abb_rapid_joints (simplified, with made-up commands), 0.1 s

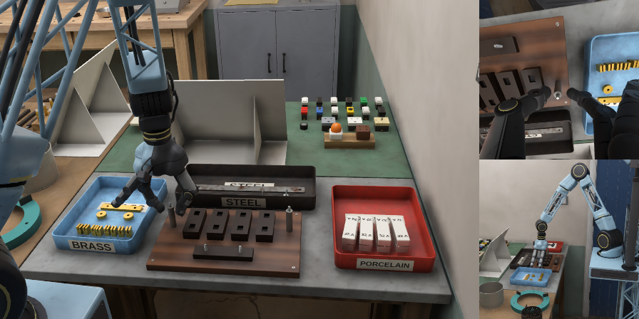R joints 40 30 37 128 -34 32 -61, 552 -74 60, 0 0 -100, 11 99 0, 29, tips 0 -27 176, 30 122 159, 0 25 178, -30 123 159. Torso joints 469. Camera -278 -450 686, 84 20 -50, 20 -98 -6
MoveAbsJ [40.0,29.6,36.9,128.1,-34.1,31.9,-60.9], v10, fine, tool0;
g_MoveTo 28.7;
Set_thumb [0.0,-27.3,175.8];
Set_index [30.3,122.0,159.4];
Set_middle [0.0,24.7,177.5];
Set_ring [-30.3,122.9,158.7];
Set_torso [469.2];

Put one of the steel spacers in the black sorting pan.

MoveAbsJ [40.0,29.6,36.8,128.1,-34.1,31.9,-60.9], v10, fine, tool0;
g_MoveTo 23.5;
Set_thumb [0.0,-22.8,175.8];
Set_index [30.3,125.0,156.4];
Set_middle [0.0,21.2,177.5];
Set_ring [-30.3,125.3,156.3];
